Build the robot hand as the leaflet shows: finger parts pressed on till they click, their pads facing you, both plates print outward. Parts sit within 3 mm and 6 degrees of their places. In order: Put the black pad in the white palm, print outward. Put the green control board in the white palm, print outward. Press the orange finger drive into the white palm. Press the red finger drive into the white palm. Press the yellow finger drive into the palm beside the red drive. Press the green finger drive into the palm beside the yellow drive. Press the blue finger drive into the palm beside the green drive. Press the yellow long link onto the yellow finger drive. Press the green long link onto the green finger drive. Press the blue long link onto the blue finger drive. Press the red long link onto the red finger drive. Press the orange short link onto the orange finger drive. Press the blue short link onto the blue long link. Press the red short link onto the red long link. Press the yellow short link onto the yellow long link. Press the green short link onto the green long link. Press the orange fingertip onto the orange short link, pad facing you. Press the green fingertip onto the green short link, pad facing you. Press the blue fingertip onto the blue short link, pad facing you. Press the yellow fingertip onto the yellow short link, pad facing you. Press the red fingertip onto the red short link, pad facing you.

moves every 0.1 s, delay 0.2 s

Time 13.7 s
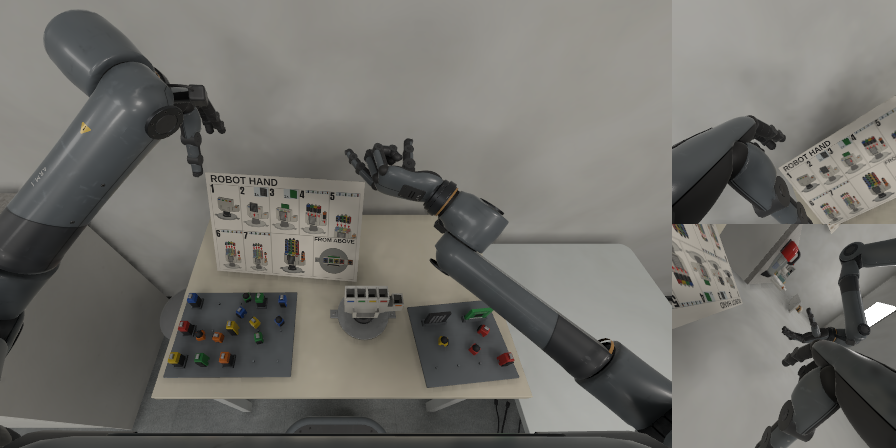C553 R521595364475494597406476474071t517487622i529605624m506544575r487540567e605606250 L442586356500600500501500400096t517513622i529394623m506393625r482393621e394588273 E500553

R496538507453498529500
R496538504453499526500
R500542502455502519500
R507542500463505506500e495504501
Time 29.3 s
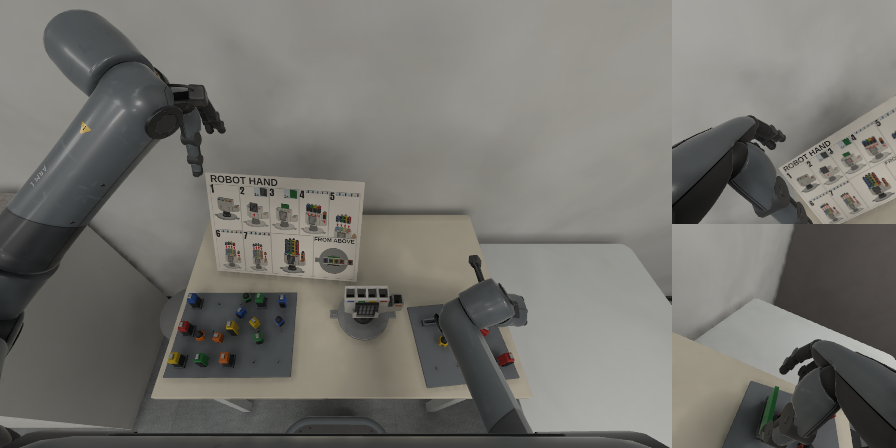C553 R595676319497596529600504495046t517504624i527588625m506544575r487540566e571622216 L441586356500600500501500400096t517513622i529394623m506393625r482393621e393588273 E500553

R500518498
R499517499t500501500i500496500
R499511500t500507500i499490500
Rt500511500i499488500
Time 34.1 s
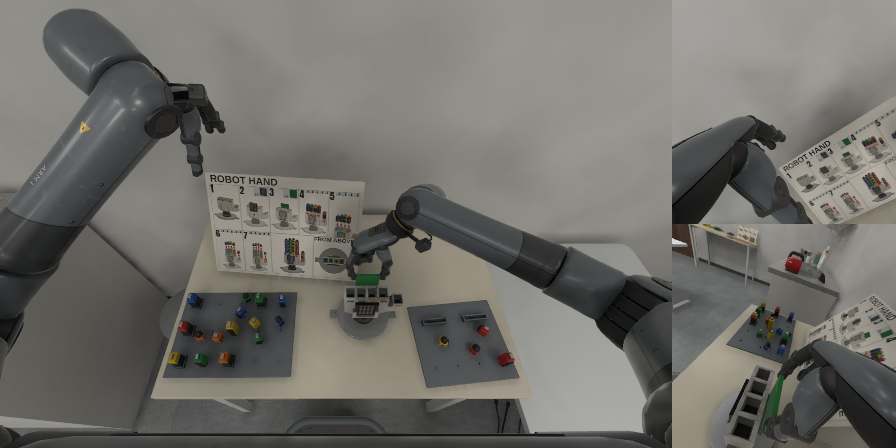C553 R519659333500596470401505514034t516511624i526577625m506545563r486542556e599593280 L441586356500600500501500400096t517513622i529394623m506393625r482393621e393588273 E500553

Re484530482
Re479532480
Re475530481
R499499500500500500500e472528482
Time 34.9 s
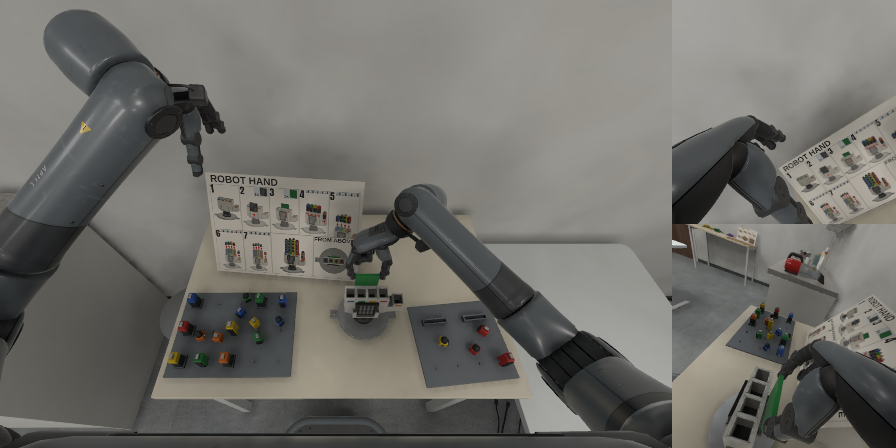C553 R520659333500596470401504514034t516511624i526577625m506545563r486542556e579616265 L441586356500600500501500400096t517513622i529394623m506393625r482393621e393588273 E500553

Re462511491
hold
hold
hold
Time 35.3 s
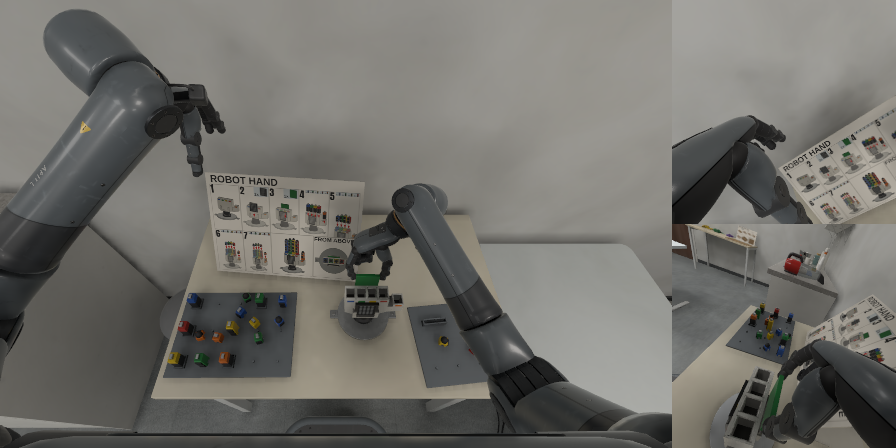C553 R520659333499595470401504514035t518510624i526577625m506545563r486542556e566621261 L441587356500600500501500400096t517513622i529394623m506393625r482393621e394588273 E500553

R500500500
R499501500498499500500
R499503501496499500500
R499503502495500500500e504496509
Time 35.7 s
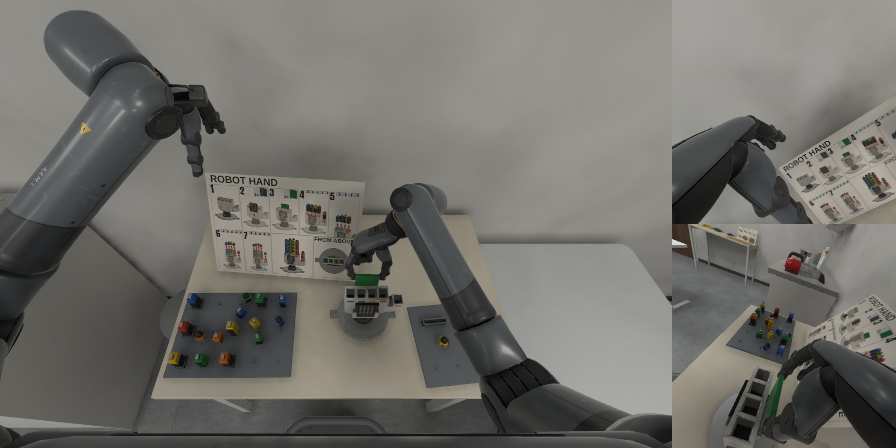C553 R519659333500595469401505514035t518510624i526577625m506545563r486542556e565620262 L441587356500600500501500400096t517513622i529394623m506393625r482393621e393588273 E500553

R500504501495500500500e508495510
R500504501496499500500e506495510
R500504501496499500500e504495509
R500504501497500500500t501511500e505496507
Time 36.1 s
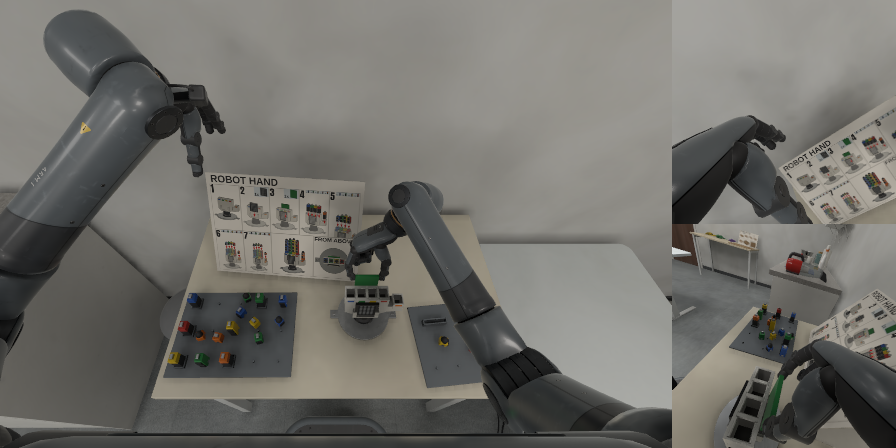C553 R519661333501593463401506513035t518510624i526577625m506545563r486542556e568618266 L441587356500600500501500400096t517513622i529394623m506393625r482393621e394588273 E500553

R500504500e506497504
R500504500e504499501
R500504500
R500504500
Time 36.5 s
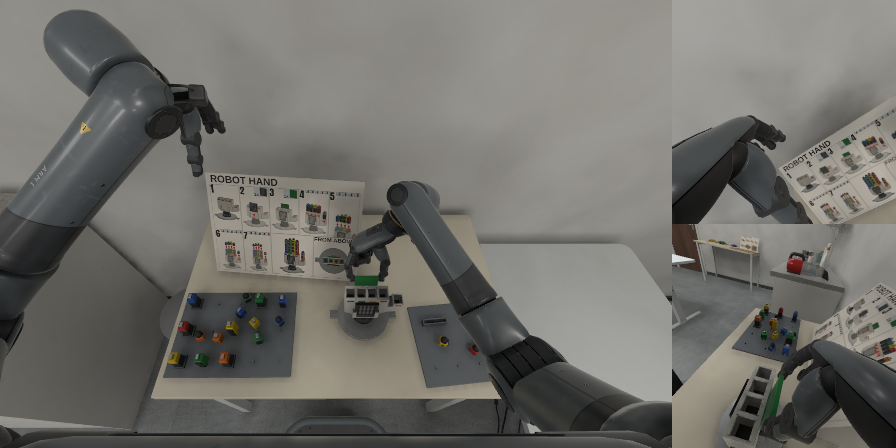C553 R519663333501592460401506512035t517510624i526577625m506545563r486542556e570617268 L441587356500600500501500400096t517513622i529394623m506393625r482393621e394588273 E500553

R500504500
R500504500
R500504499
R500503499
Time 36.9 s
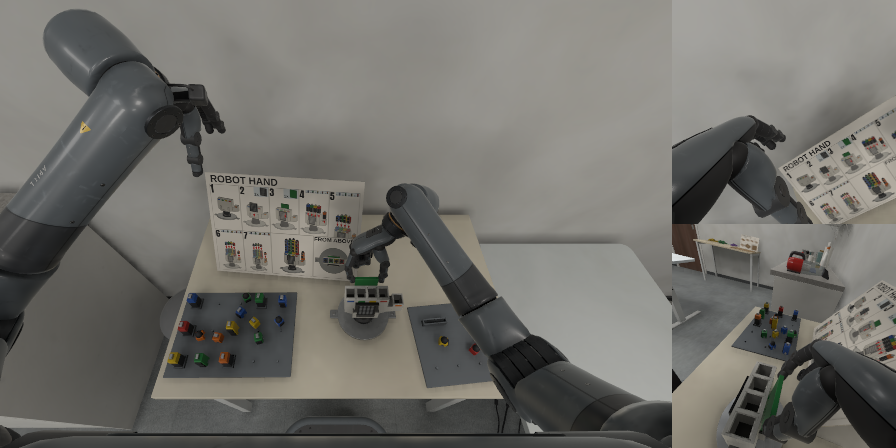C553 R519664333501592460401506512035t517510624i526577625m506545563r486542556e569617268 L441586356500600500501500400096t517513622i529394623m506393625r482393621e393588273 E500553

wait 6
R501500500
hold
hold
hold
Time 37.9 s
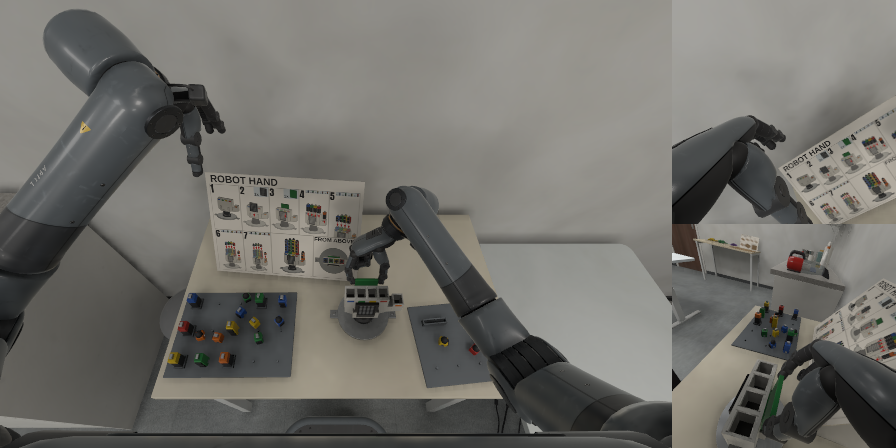C553 R519665333501592460401506512035t517510624i526577625m506545563r486542556e569617268 L441586356500600500501500400096t517513622i529394623m506393625r482393621e393588273 E500553

Rt500509499i499492499
R500502499501500500500t500508499i499493499
R499505499t500507500i499494500m500500501r500500501
R499506499502500500500t501506500i500495500
R499505499t501505500m500499502r500500502
R500506499t500505500m500499502
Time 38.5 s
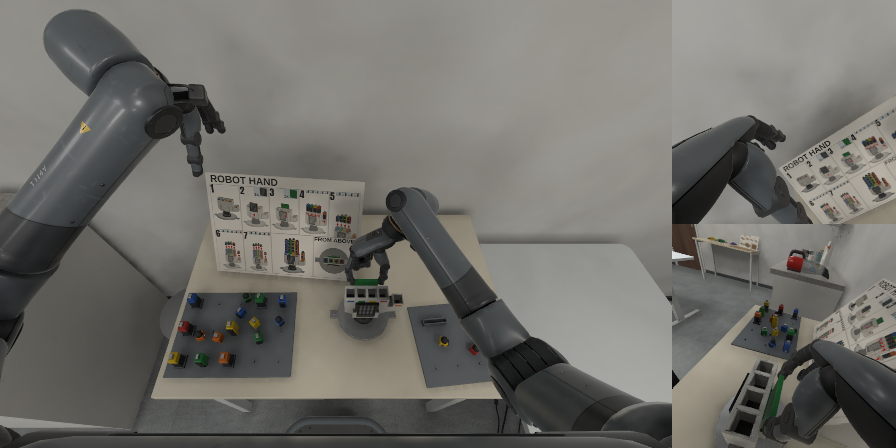C553 R519667333501592461401506513035t517510624i526577625m506545563r486542557e569617267 L441586356500600500501500400096t517513622i529394623m506393625r482393621e393588273 E500553

R500507499i500496500m500499503r500499502
R500506500t499505500
R500506500501500500500m500500502r500499502
R501506500
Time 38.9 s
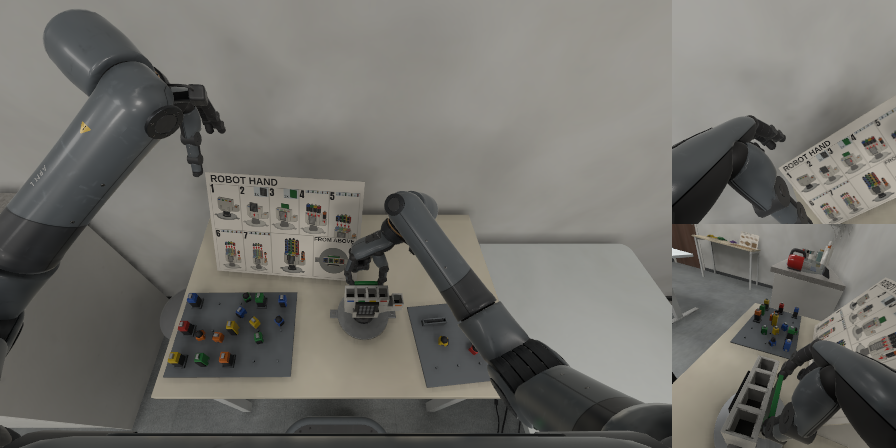C553 R519669333501593462401506512035t518509624i526577625m506544567r487542559e569618267 L441586356500600500501500400096t517513622i529394623m506393625r482393621e393588273 E500553

R501506500
R500506501
R500505501m500500501
hold
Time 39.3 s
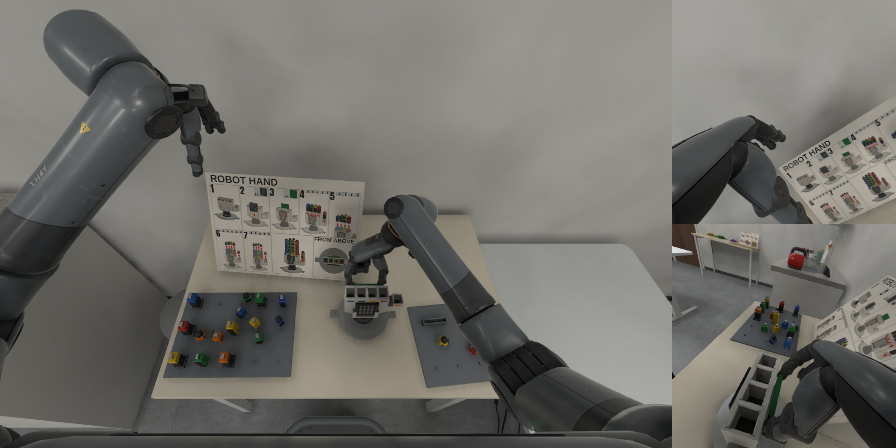C553 R519671333501593463401506513035t517509624i526577625m506544568r487541560e569618267 L441586356500600500501500400096t517513622i529394623m506393625r482393621e393588273 E500553

hold
Rr500500501
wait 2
Lr501507501
Lr503532498
Lr505561475
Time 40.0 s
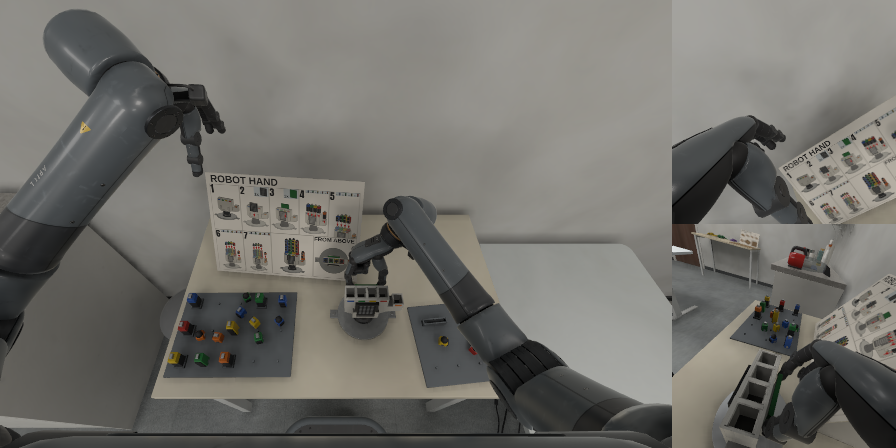C553 R519672333501593463401506512035t517509624i526577625m506544568r487541561e569618267 L441586356500600500501500400096t517513622i529394623m506393625r482393621e393588273 E500553

Lr504557450
Lr502533453
Lr500508473
Lr500501492
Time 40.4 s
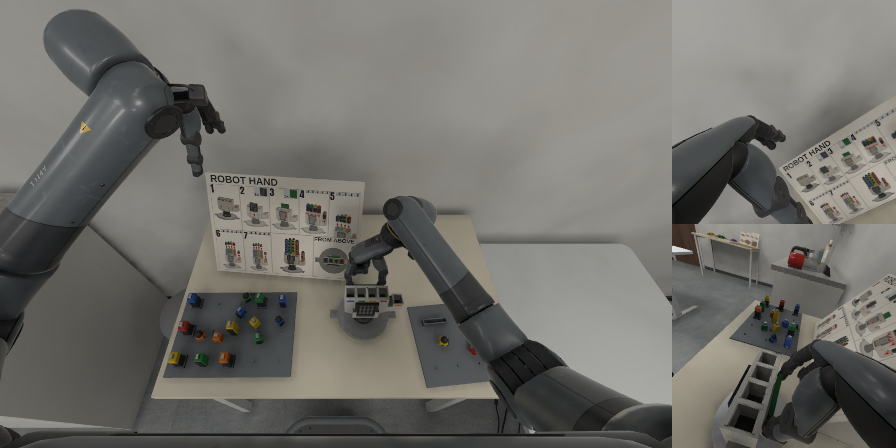C553 R519672333501593463401506512035t517509624i526577625m506544568r487541561e569618267 L441586356500600500501500400096t517513622i529394623m506393625r487460578e393588273 E500553

Lr500499495
R500500500 Lr500499496
hold
hold
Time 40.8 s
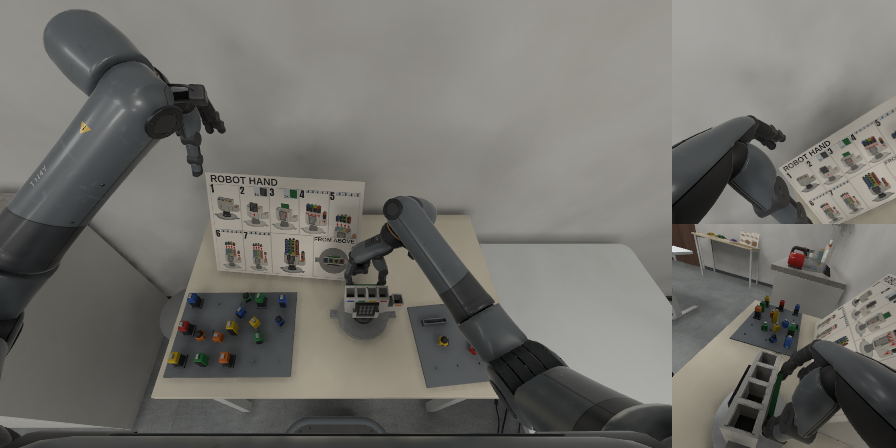C553 R519671333501593463401506512035t517509624i526577625m506544568r487541561e569618267 L441586356500600500501500400096t517513622i529394623m506393625r487460568e393588273 E500553

hold
R500500500
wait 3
Rt499503500i500497500 Lt500497501i500502501m500503500
R500501500t500501500i500499500 Lt500492502i499508501m500508500
Rt500499500i500501500 Lt500488502i499511501m500512500
Rt500499500i500501500 Lt500490501i499512500m500512500
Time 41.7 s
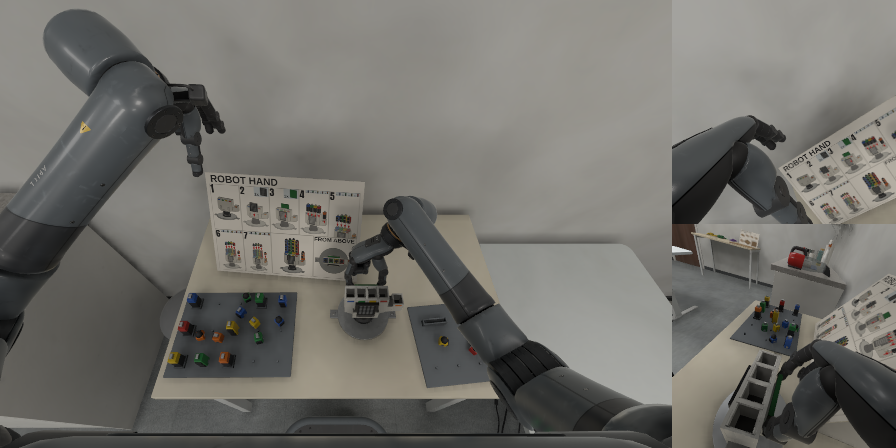C553 R519672333501593463401506513036t517509624i526578625m506544568r487541561e569618267 L441586356500600500501500400092t517508623i528400625m506398625r487460567e393588273 E500553

Rt500498500i500502500 Lt500489500i499511500m500512500
Rt500497500i500503500 Lt500491500i499512500m500512500
Rt500494500i501507500m500500501r500500501 Lt500490500i499512500m500512500
R500500500i501509500m500500503r500499503 Lt500489500i499512500m500512500
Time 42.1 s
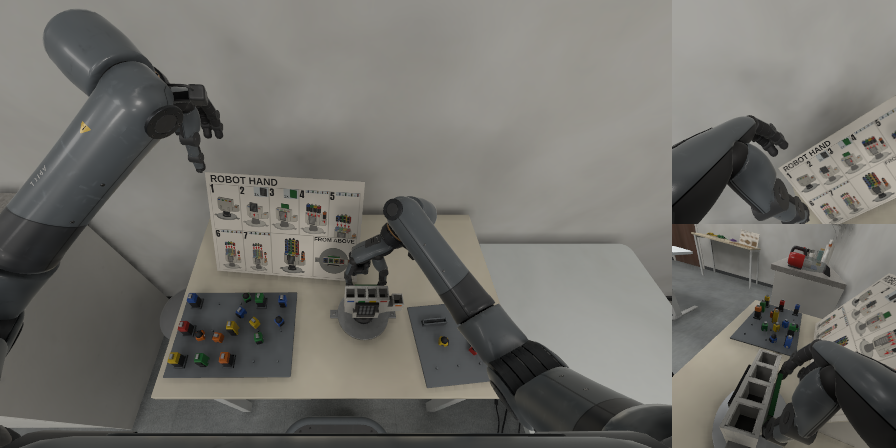C553 R519672333501593463401506513040t517506624i527581625m506544569r487541561e569618266 L441586356500600500501500400064t517495624i527415625m506414625r487460567e393588273 E500553

Rt500498500m500500505r500499504 Lt500490500i499512500m500512500
Rt500501500r500499504 Lt500491500i500505500m500505500
Rm500500503 Lt500491500i500504500m500505500
Lt500494499i500505499m500504499r500500499
